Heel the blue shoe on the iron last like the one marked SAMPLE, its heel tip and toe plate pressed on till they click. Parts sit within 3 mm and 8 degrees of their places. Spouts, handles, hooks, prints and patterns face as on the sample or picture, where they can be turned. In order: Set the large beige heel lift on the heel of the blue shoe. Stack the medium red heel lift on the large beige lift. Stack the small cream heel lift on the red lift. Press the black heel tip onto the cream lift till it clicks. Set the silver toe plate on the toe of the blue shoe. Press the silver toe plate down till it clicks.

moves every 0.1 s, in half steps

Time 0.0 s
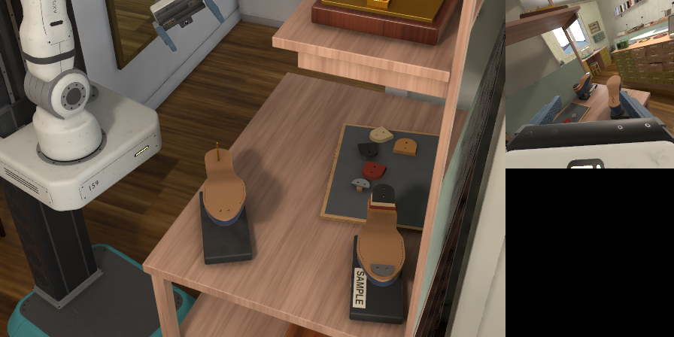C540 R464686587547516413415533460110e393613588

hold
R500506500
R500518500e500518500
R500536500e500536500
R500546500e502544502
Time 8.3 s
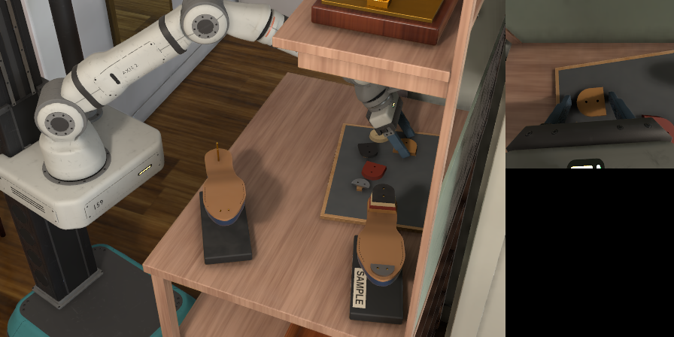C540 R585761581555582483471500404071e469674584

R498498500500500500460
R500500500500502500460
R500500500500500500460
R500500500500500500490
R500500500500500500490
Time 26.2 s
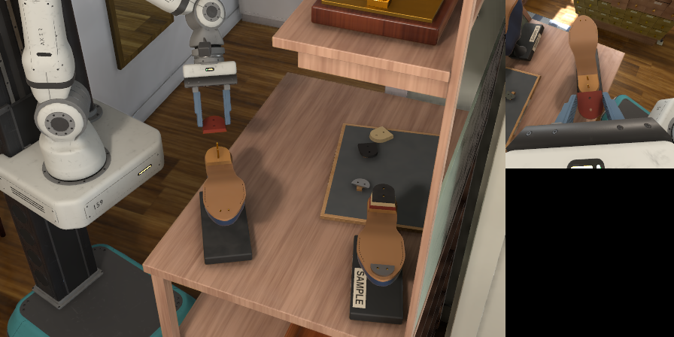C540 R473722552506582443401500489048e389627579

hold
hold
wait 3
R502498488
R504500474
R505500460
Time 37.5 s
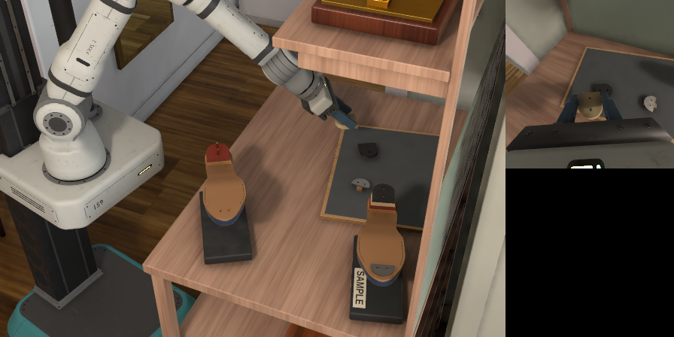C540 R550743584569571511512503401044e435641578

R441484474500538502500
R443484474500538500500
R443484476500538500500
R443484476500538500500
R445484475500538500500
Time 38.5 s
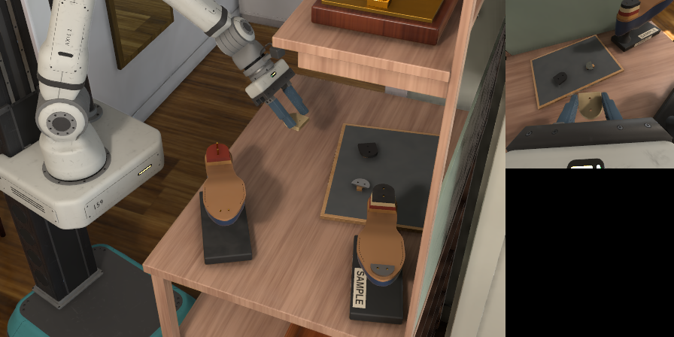C540 R517732570559571461441504419044e412631582

R443484476498538500500
R443482478498538500500
R439482478500538502500
R437480475500538502500
R435480475500538502500
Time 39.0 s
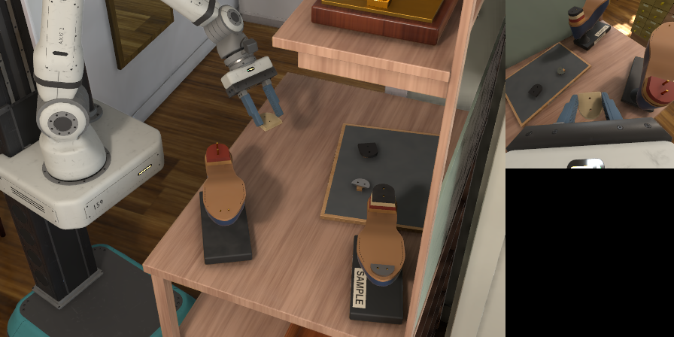C540 R501728563541571442416504446044e405629582

R433480477498538502500
R431480476498538502500
R425478473500538502500
R421480473500536502500
R431484476500530502500
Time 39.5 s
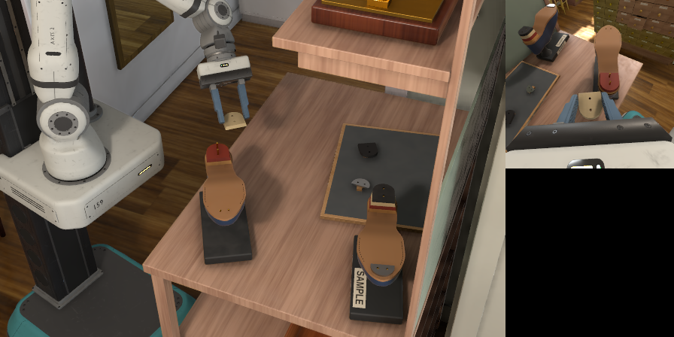C540 R483723557520571432403503475044e396628581

R446490483500522502500
R467498489499512504500
R485504493497506504500
hold
hold
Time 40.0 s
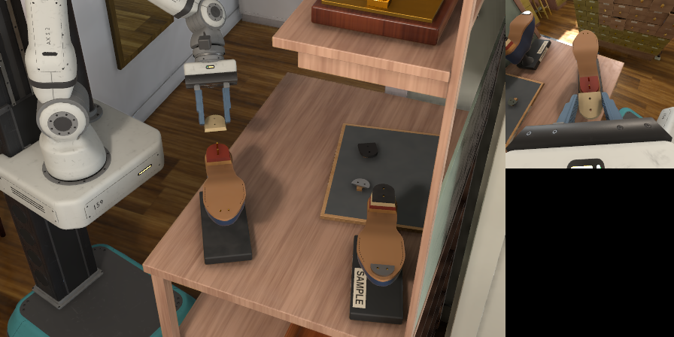C540 R473722553508570429401500489044e393627580

hold
hold
hold
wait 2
R500500488
R503500472
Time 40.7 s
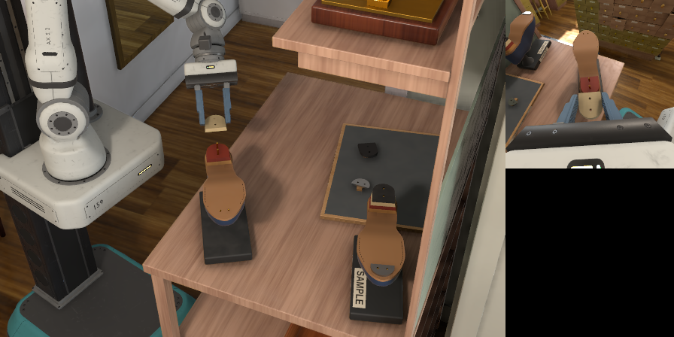C540 R473722553508570429401500489044e393627580

R505500456
R507500446
R505502448
R503504458
R502508476
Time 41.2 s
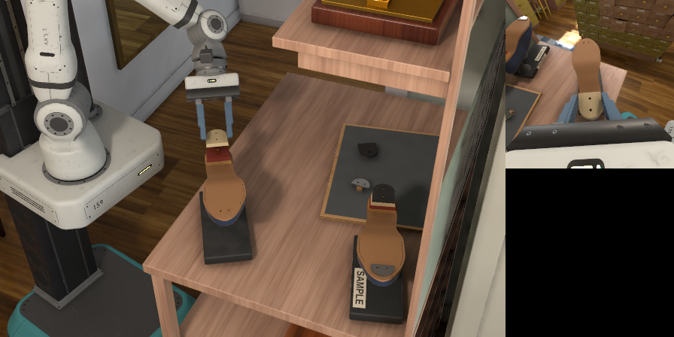C540 R474722540508571430401500489044e394627578

R502508490
hold
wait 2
R500500500
R500502500
R500504500
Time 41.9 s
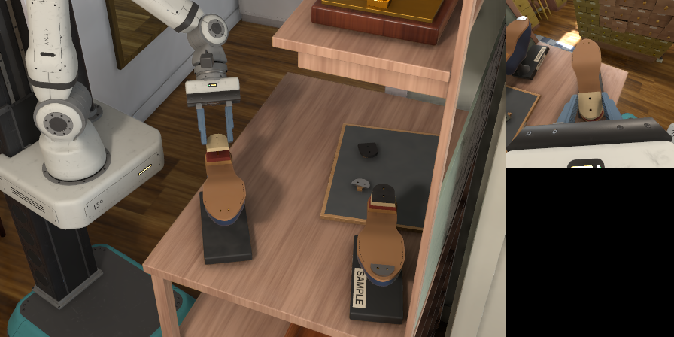C540 R475723539508570429401500489044e395627578

R500506500
R500506500
R500506500
R500506500
R500508500
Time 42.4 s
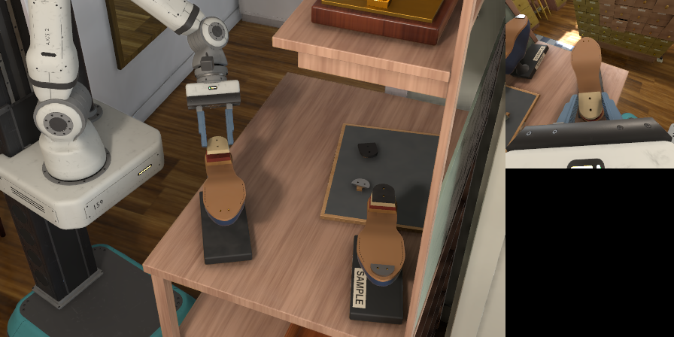C540 R475725539508570429401500489044e396628578

R500508500
R500508500
R500508500
R500508500
R500508500
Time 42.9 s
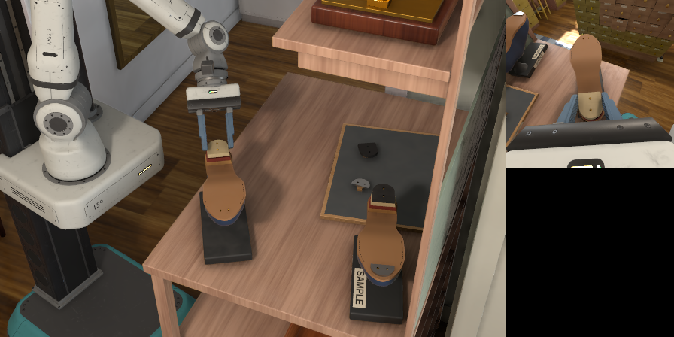C540 R475727539508570429401500489044e398628578

R500506500
R500504500
hold
hold
R500500500502500500514
R500498500
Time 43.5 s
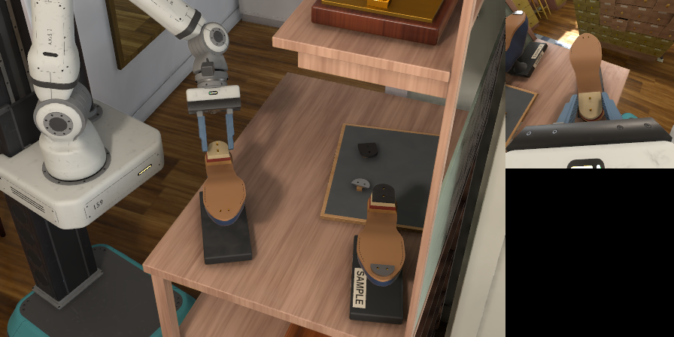C540 R475728539508570429401500489044e398628578

R500492500
R500484500
R504468501501496496500
R512456504499490492500
R531460509500480488500
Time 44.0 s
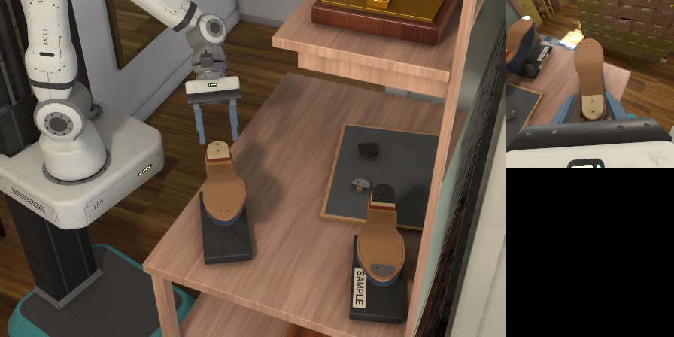C540 R476722539512571430401503485058e392627578

R552472517502470488500
R561486520502464490500
R561494520499462492500
R558502520501462494500
R556506519501462496500
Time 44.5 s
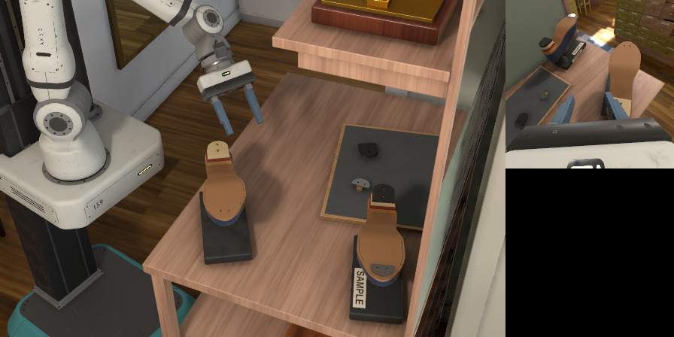C540 R490718544537569438410511458058e390627578

R552508519500462498500
R550510518500462498500
R548510518500462498500
R545510520498462500500
R543510519498462500500
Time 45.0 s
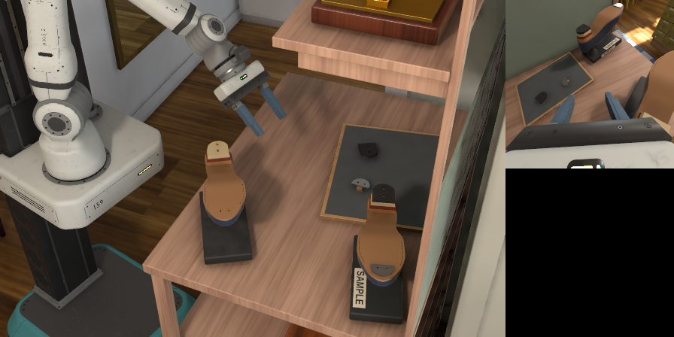C540 R505721550559568457433511427058e394627578

R541510519500462500500
R539512519502462500500
R539510519500462500500
R532508515500468500500
R524506512500476498500
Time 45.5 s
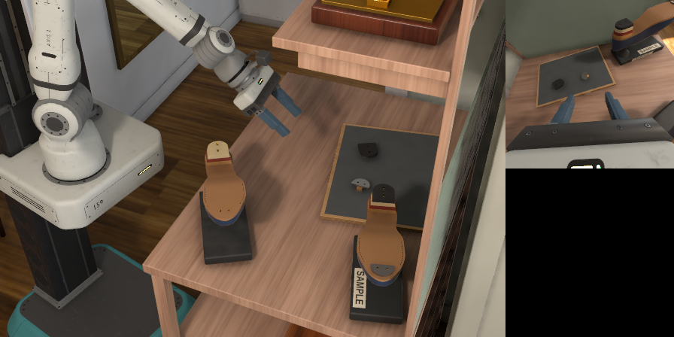C540 R515724555570569479462511408058e400628576

R520506511502478500500
R517506509500482500500
hold
hold
hold
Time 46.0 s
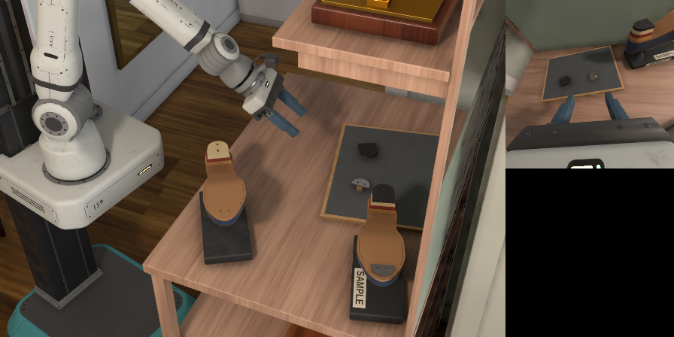C540 R518725556572568488473511404058e403629575

hold
R506502503500494500500
R511504506500486500500
R521506510500478498500
R530508515500470498500
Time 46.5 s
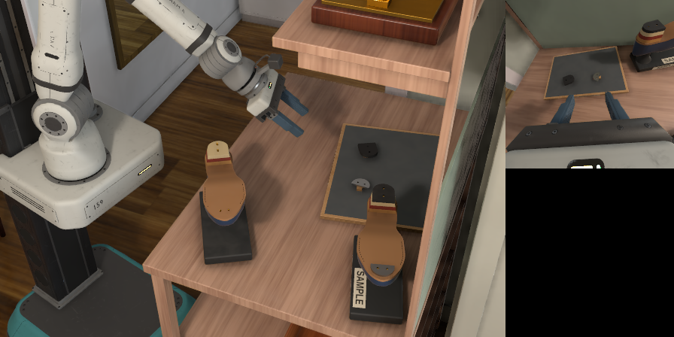C540 R520726557573568493480511403058e405629574

R532508517500464498500
R532508517500464498500
R530508517500464498500
R532510517500464498500
R532510517500464498500
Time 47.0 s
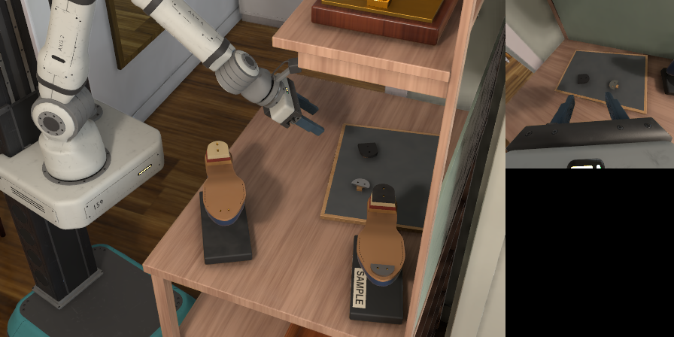C540 R529728562572567517513511402058e416632570

R530508517500464498500
R528508517500464498500
R528508517500464498500
R530508517500464498500
R528508517501464496500
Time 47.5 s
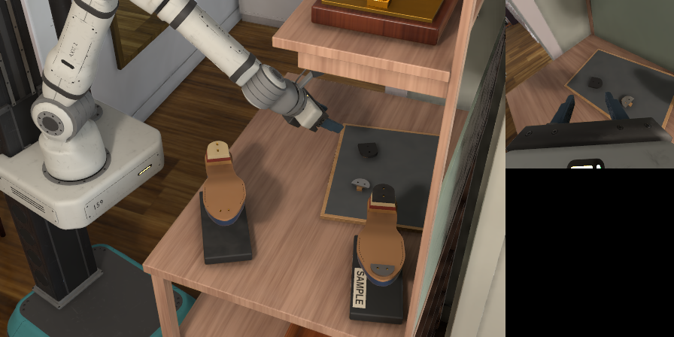C540 R537731567563566541546511412058e428638564

R526510514501464496500
R526510514500464498500
R528510515498464498500
R528512517499464496500
R526512516499464496500
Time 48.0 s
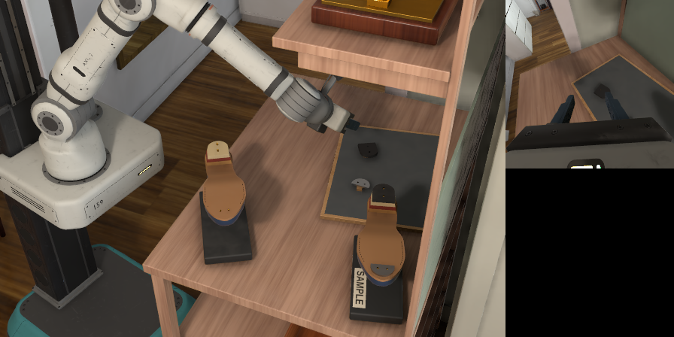C540 R545734572546564561576509435058e442648559

R526512514498464498500
R526514512496464497500
R528516513497464495500
R528518515497464495500
R528520515495466495500
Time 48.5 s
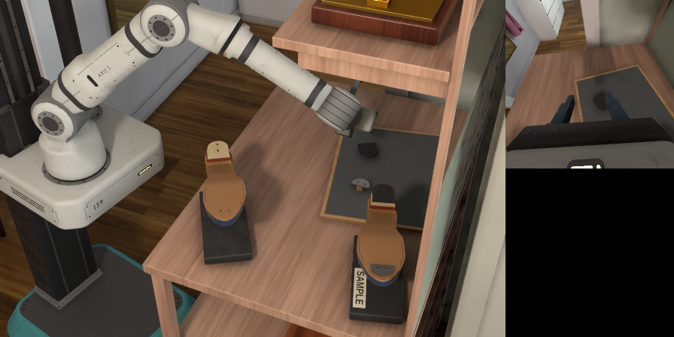C540 R551737575526565571592505461058e456661557

R530522513493466495500
R530526513493466495500
R529534511492466497500
R525540510492466497500
R515548507494470499500
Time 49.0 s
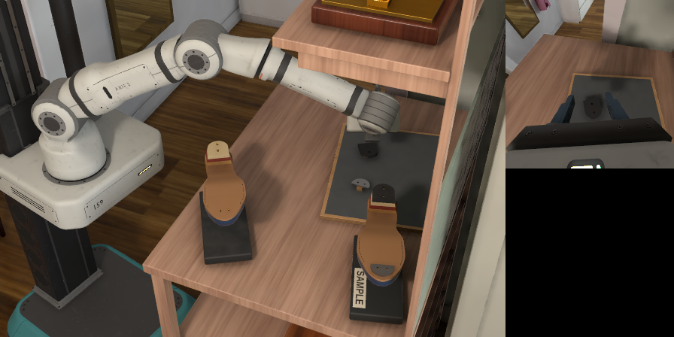C540 R560746579503570571600499497058e470681557

R506552503496476501500
R502538502498486502500
R500522502498496500500
hold
hold
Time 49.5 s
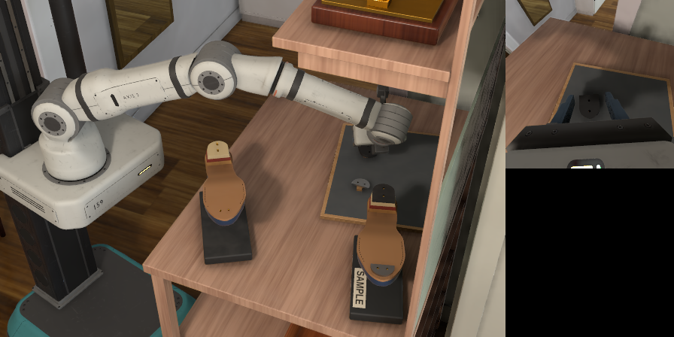C540 R560755579494572569600500508058e475691558

hold
hold
hold
R500504498
R498510498
R496514497
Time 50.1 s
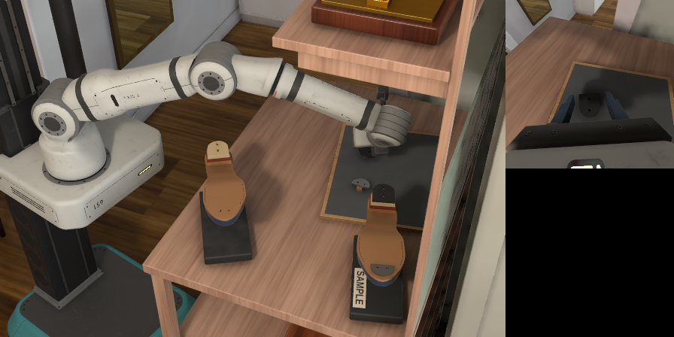C540 R560757579494572569600500508058e475691557

R496514499
R498512500
R500508500
hold
hold
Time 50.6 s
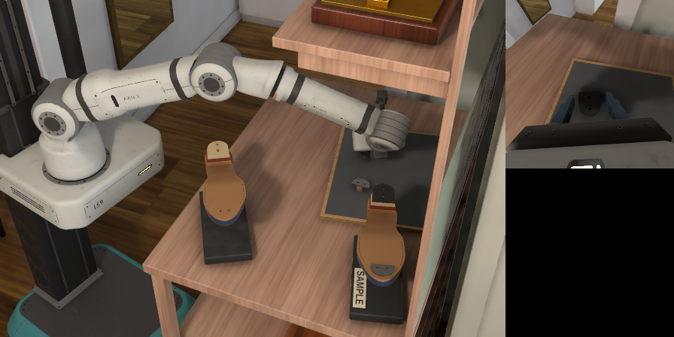C540 R560759579495572569600500508058e475692557

R500498500500500500460
R500498500500500500460
R498500500500500500460
R498500500500498500460
R500500500500500500490
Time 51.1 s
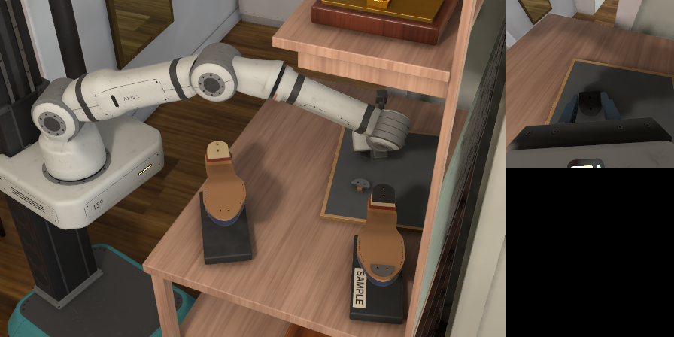C540 R560759579494572569600500509041e476692557

R500500502500500500490
R500500502500500500490
hold
R500500500
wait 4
R500494500
R500486500
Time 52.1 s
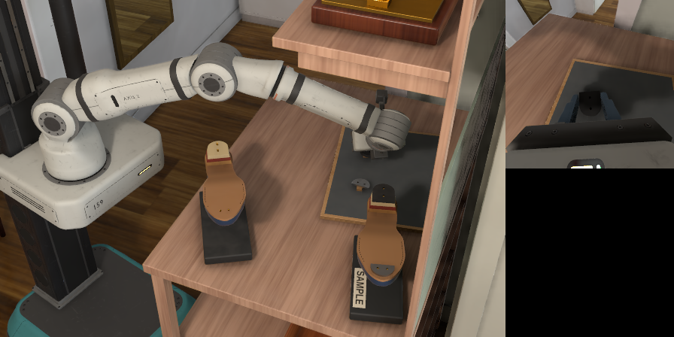C540 R560758579494572569600500508041e475692557

R498466500502504500500
R494450499502512500500
R482446497504522501500
R472450495506532503500
R469460493507536505500
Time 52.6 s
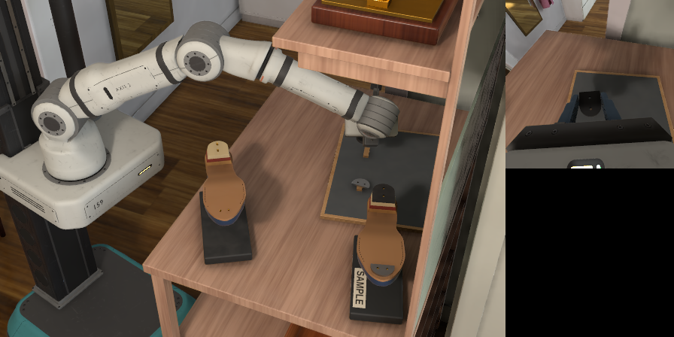C540 R557747578505570572600501492041e468677557

R469468493507536507500
R468474495505536507500
R469476493503536507500
R471480491503536505500
R473484491503536505500
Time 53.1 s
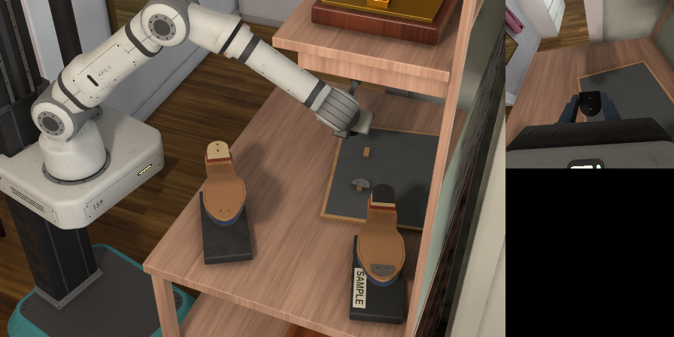C540 R548740576526567570591508459041e454658558

R473484493503536505500
R473484493501536504500
R473486491501536504500
R473486489501538504500
R473488489499538504500
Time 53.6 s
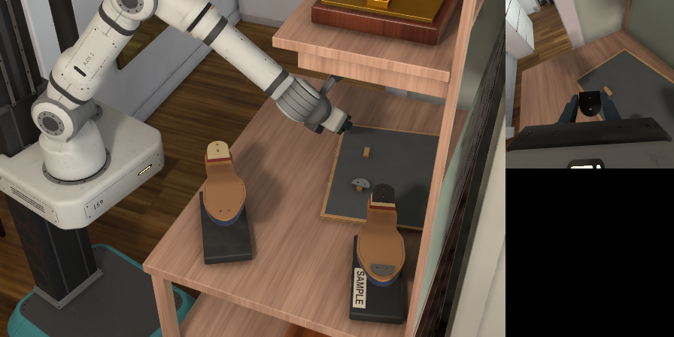C540 R541736574546567558571512430041e440645561

R473488491500536502500
R473488491500536502500
R473488489499538504500
R471488489499538504500
R472490487500536502500
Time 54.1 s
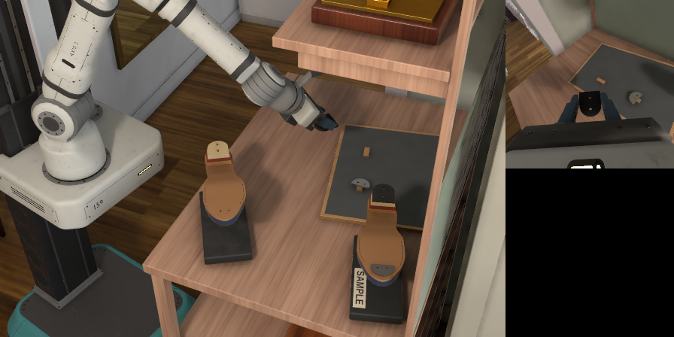C540 R535733571560568541545513412041e426637567

R472490487498536502500
R471490489498536502500
R469488489498538502500
R468488487500538500500
R467490489500536500500
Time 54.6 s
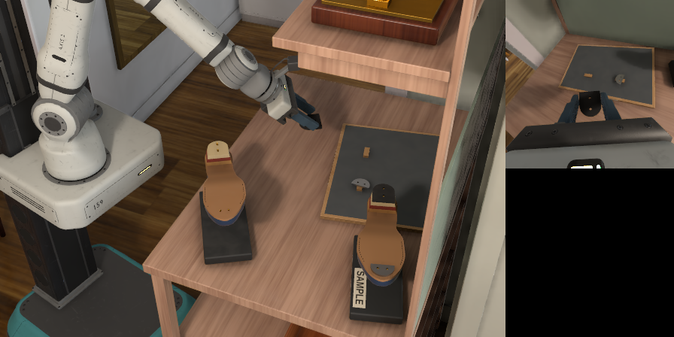C540 R526730567571569515508513401041e413631572

R467490489498536502500
R468488487498538502500
R465488488500538500500
R463490488500538500500
R463490488498538500500
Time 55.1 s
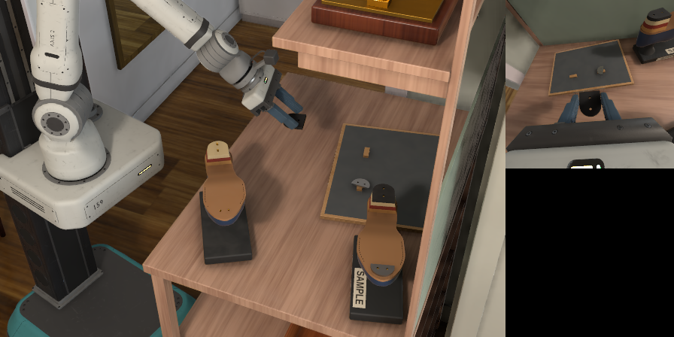C540 R517727564571570491476513404041e402629577

R463488488500536500500
R462488488500536500500
R460488487500538500500
R460488487500538502500
R460488487500536502500
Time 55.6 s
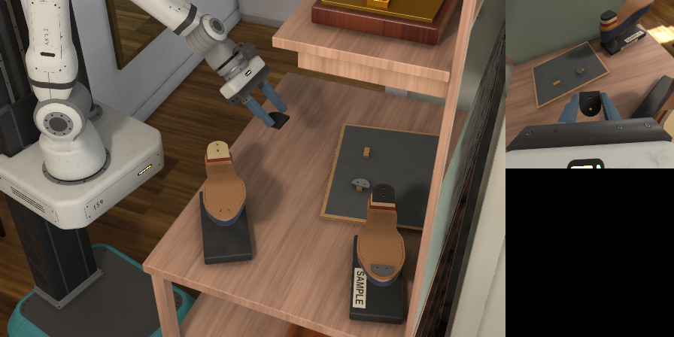C540 R506724560562570465441512420041e394627578

R458488487500536500500
R455488489500538500500
R455488489500538502500
R453488488501538504500
R451488488501538504500
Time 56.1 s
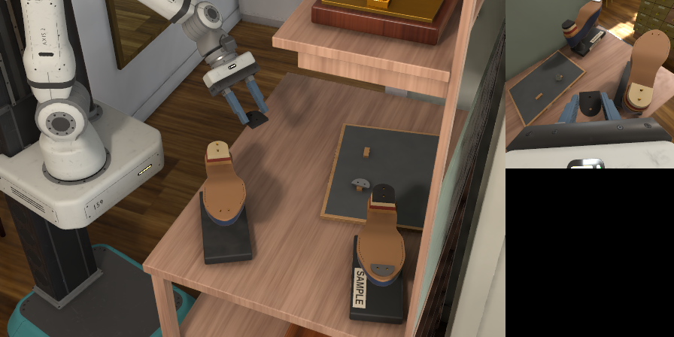C540 R493720557545571446417512446041e390627579

R447488489499538504500
R445488489499538504500
R441492488499536506500
R439496488499534508500
R451508492498530510500
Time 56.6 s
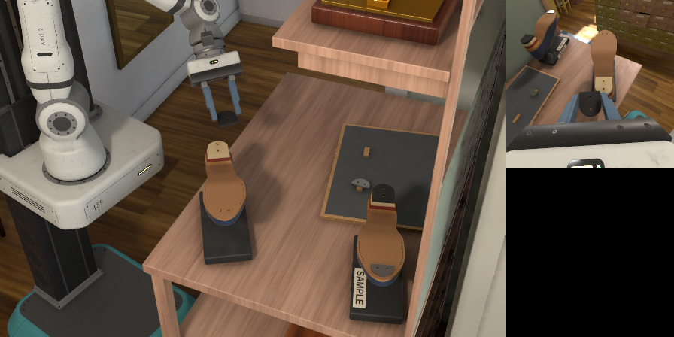C540 R478718553521572434403507477041e387627579

R466518494498522512500
R483518495498514510500
R492512497499508508500
R498506500
hold
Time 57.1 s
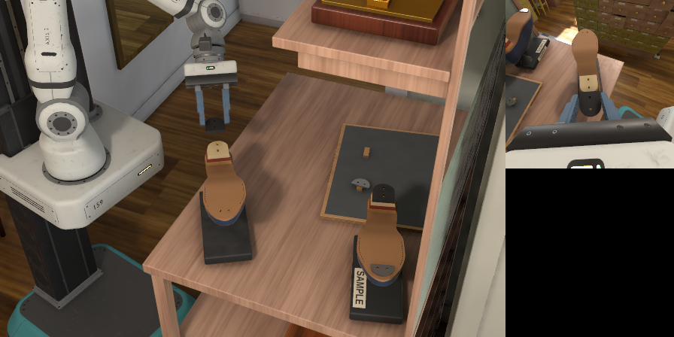C540 R473722552507572431401500489041e393627580

hold
hold
R500500500
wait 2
R502500488
R502500474
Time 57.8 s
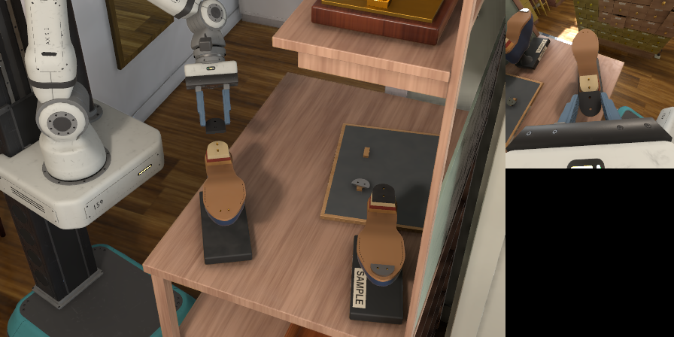C540 R473722552507572431401500489041e393627580

R503500460
R504500450
R506502454
R506506464
R503508480
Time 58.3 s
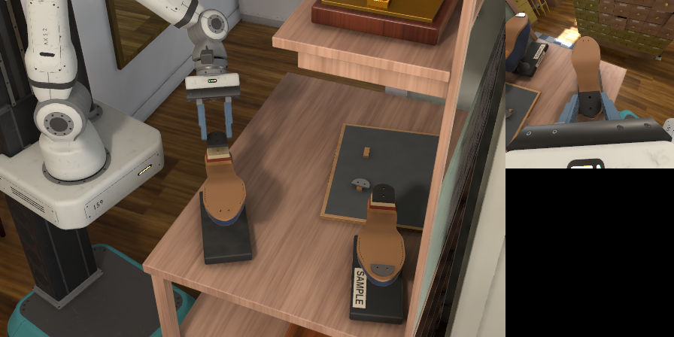C540 R475723540507572431401500489041e394627578

R501506492
hold
hold
R498502500
R498504500
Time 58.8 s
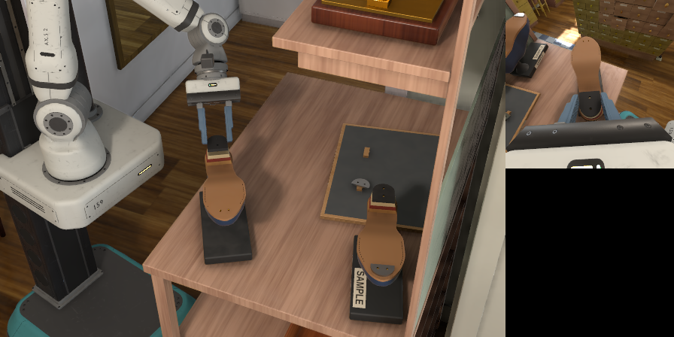C540 R475724539507572431401500489041e394627578

R500506500
R502506500
R500506500
R500506500
R500506500
